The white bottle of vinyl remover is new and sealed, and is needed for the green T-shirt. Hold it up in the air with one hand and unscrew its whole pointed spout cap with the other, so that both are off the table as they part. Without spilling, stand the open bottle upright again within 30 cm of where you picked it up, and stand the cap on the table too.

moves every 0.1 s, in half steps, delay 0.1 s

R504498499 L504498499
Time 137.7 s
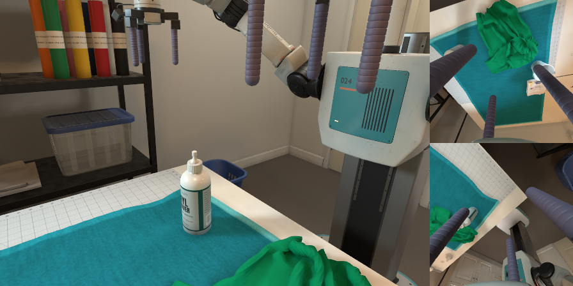C522 R457519447500600500441500581116e518473523 L527516330500600500558500419116e616453374

R509510494494500499500 L504498499500514500500
R517528485486498497500 L502498500500536500500
R528544475478498498500 L502498500500560500500
R536556466470498496500 L504498501500580500500
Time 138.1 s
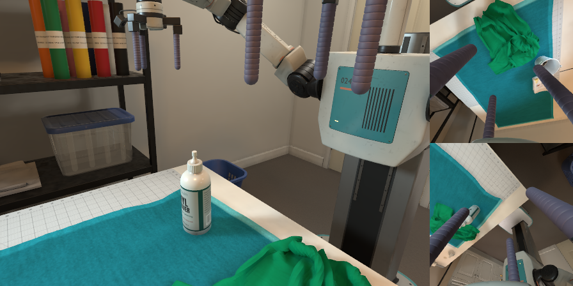C522 R459523445501600493441507580116e518475526 L527515330500600500542500409116e617453372

R540564463467498493500e480566559 L504500501500592500500
R540566463465496493500e480576559 L504500499500596500500
R539566461464496495500 L502500498502598500500
R539564461464496495500 L502498498502598502500
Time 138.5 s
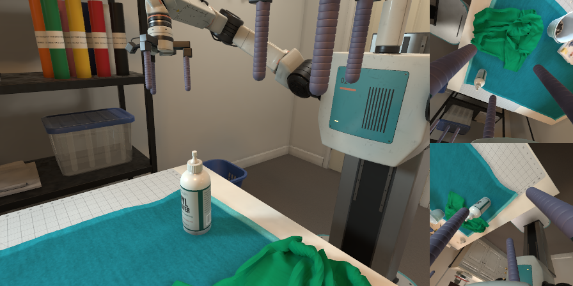C522 R467538437506595469440529575116e514488539 L527516330501600500473500404116e620455364

R539562461462496494500 L504498499500598502500
R538562463463498492500 L504498499500600500500
R536560465463498492500 L504500501500600500500
R532560462462496494500 L502500498500598500500e501530453
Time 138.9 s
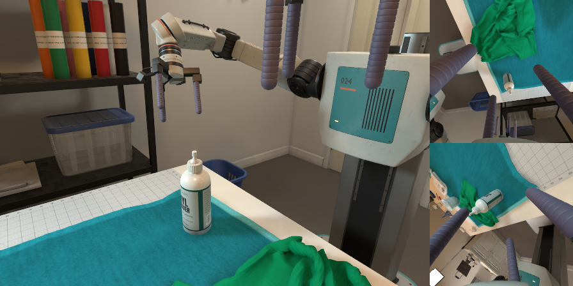C522 R475552429511583445440550563116e513504550 L527516330500600500414500450116e623459355

R534556462464496495500 L504498499500598500500
R534554464465498493500 L504498499500598500500
R532552466465498493500 L504500501500598500500
R527550469464496495500 L502500502502594500500
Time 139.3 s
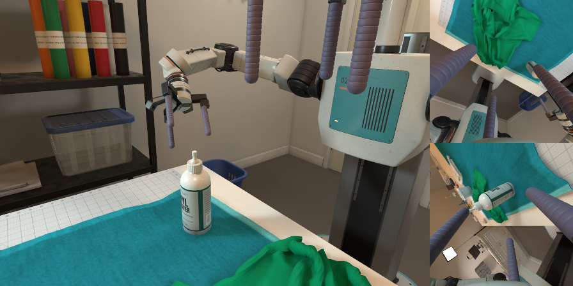C522 R482565420516564425442568545116e514517556 L528515330500600500403500523116e624465345

R525546468466496495500 L502500500502592500500e491538465
R522542472468498495500 L504500499500584500500
R517536475473498494500 L504498499500574500500
R517530479475498495500 L504496501500570500500
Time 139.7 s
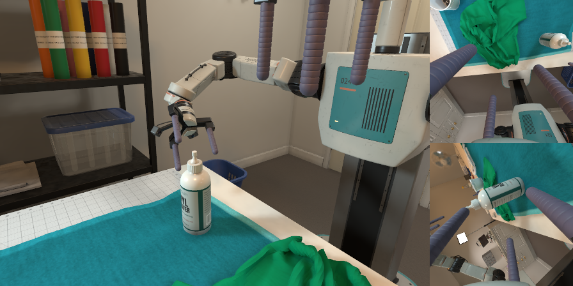C522 R486575414520544412444579526116e514526557 L527516330500600500438500579116e624472338

R515526479474498497500 L502500500500576500500
R513526478474498497500 L502500500500586500500e485538474
R510524480476498497500 L504500499500594500500
R510518484480498498500 L504500499500598500500
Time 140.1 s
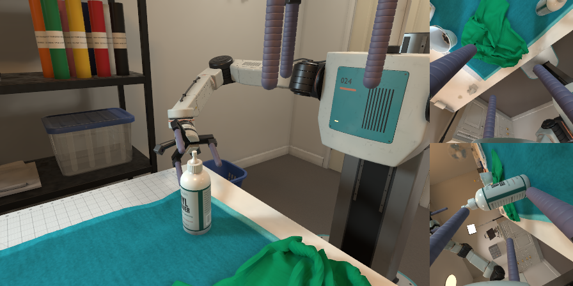C522 R489582409523526406447584510116e511531555 L527515330500600500496500600116e623478334

R506508489486500499500 L504498499500592500500
L504498501500572500500
R504498499498500500500 L504498501500548500500
hold
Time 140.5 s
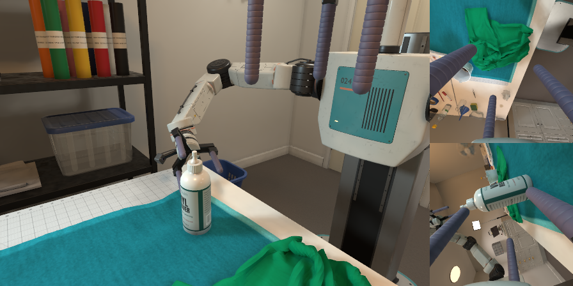C522 R489584407524518404448585503116e509535552 L527516330500600500555500583116e621485329

L502498500500504500500
hold
hold
hold
L504498499
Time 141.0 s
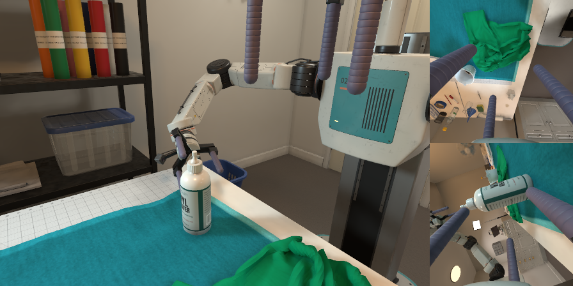C522 R489584407524517404448585502116e509535552 L527516330500600500559500580116e620485329

R504496501 L506498499
R504494501
R504496499
hold
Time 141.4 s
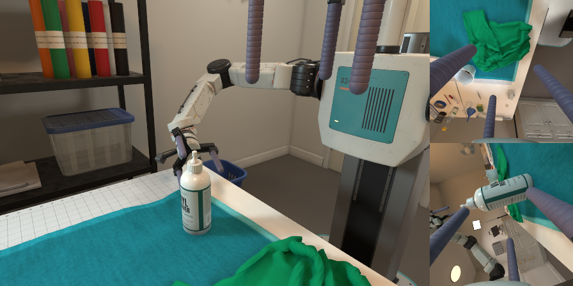C522 R490584407524517404448585502116e509535552 L528516330500600500559500581116e621485329

hold
R506504483502500500500
R510510463504500499500
R515516446506500499500 L504498499
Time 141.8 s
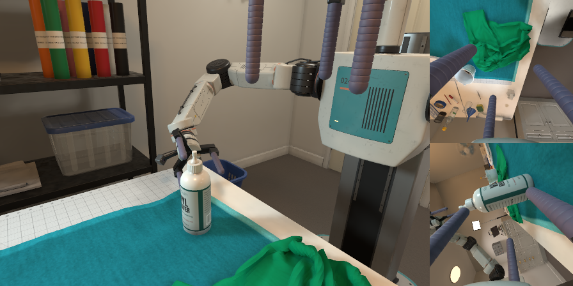C522 R490585404524518405448585503116e508535551 L528515330500600500559500581116e621485329

R517518436506500499500
R518518430506502499500
R518518432504502499500
R516516440
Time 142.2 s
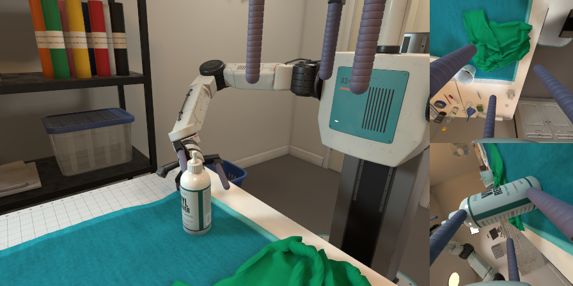C522 R494589390524522406449586507116e502535540 L528515330500600500559500581116e621485329

R514512450502500500500
R512508464
R509504475
R505500487
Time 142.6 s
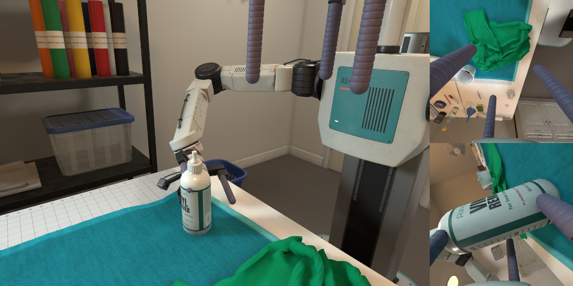C522 R496592380525523406449586508116e497538530 L528515330500600500559500581116e621485329

R503498496
hold
hold
hold
hold
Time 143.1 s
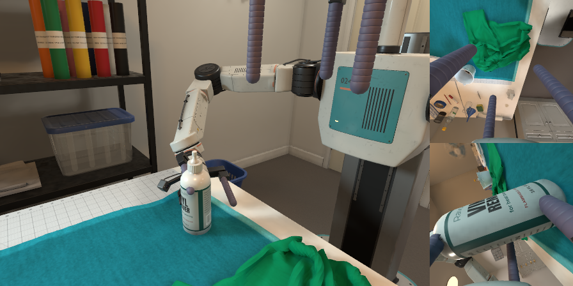C522 R496592379524523406449586508116e497538528 L528515330500600500559500581116e621485329

R502498500500500500468 L502498500500500500460
L502498500500500500460
L502498500500500500460
L504498501500500500460
L504498501500500500476
hold
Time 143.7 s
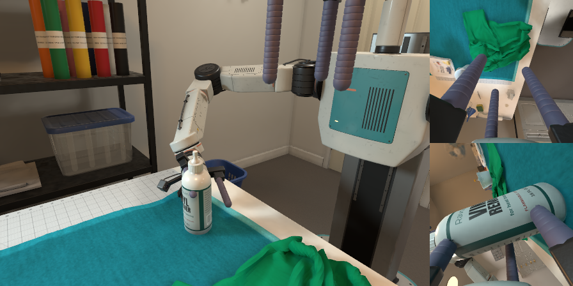C522 R496592379524523406449586508090e497538528 L528515330500600500559500581075e621485329

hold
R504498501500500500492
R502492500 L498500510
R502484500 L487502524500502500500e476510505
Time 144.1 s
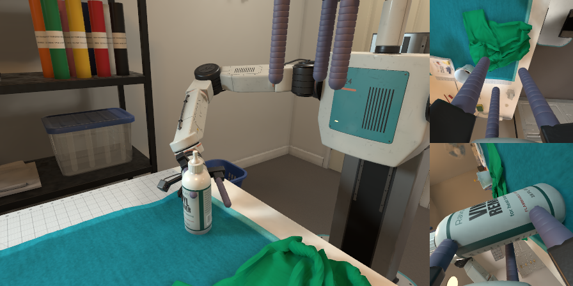C522 R496592379524523406449586508090e497538528 L528515330500600500559500581062e620485329

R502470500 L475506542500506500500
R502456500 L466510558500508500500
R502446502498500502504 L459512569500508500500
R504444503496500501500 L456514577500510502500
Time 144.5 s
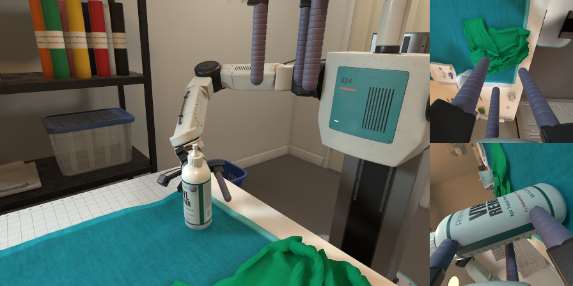C522 R496587379524523406449586508090e497535529 L522517339501600500562500578062e615486332

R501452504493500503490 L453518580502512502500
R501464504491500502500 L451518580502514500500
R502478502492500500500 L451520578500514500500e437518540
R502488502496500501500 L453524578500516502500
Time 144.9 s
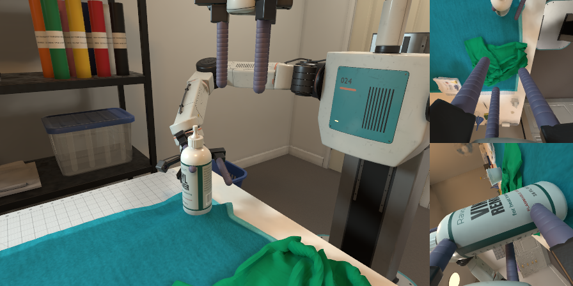C522 R496577380524518405448585503093e498533532 L510521358501600500570499571062e600487341

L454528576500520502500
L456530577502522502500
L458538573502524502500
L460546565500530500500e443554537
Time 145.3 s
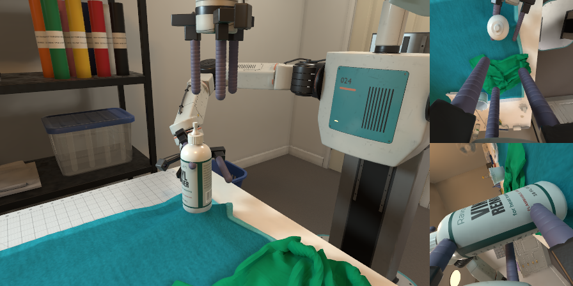C522 R496576380524517404448585502093e498534533 L499528375500600500580500560062e589492350

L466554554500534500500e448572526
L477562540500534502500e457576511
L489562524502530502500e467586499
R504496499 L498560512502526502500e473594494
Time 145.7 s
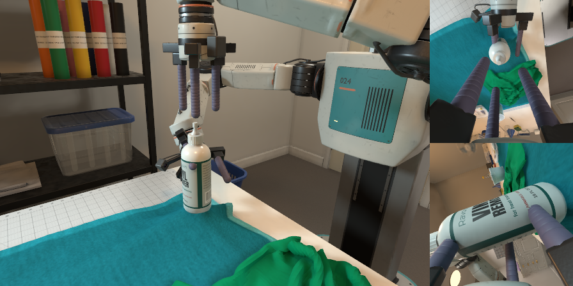C522 R496576380524517404448585502088e498534533 L492540385501600500591499541062e581503353

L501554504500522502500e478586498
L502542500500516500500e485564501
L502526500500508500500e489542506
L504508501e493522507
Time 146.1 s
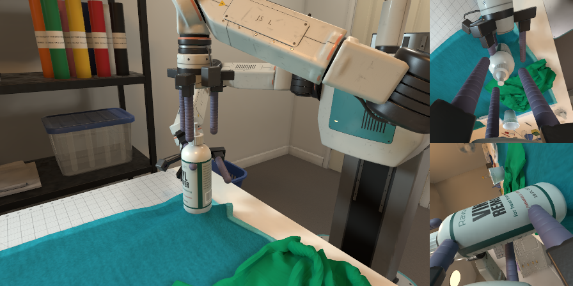C522 R496576380524517404448585503088e498534532 L491552387500600501597500525062e577520352

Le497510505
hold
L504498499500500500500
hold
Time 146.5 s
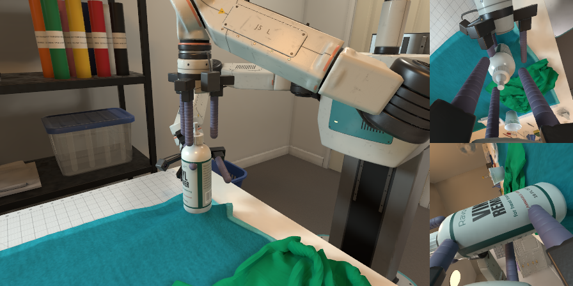C522 R496576380524517404448585502088e498534533 L491553387500600500597500524062e577523352

L502498500500500500460
hold
hold
hold
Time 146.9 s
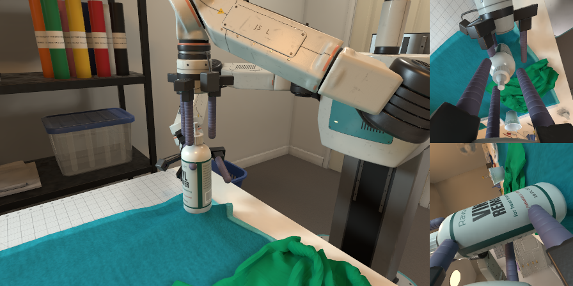C522 R496576380524517404448585502088e498534533 L491553387500600500597500524043e577523352

hold
hold
L504496501500492500500
L504496501500478500500
